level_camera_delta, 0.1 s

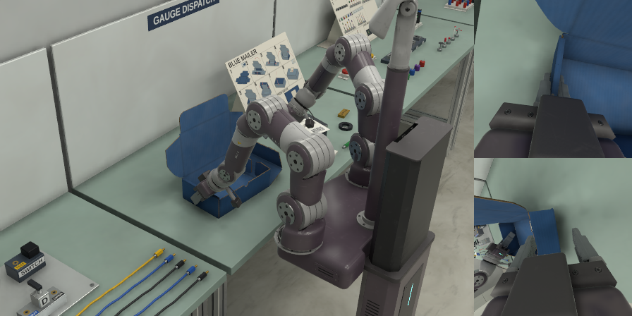R 137 1059 1851, -62 77 -13, 56 56 62, 75. L -104 1141 1595, -47 77 43, 67 0 74, 14. Base. Camera 1174, 1 53 85, 100 -2 0

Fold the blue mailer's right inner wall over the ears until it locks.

R499531501495499505500 L499506500502500502497 B500500500
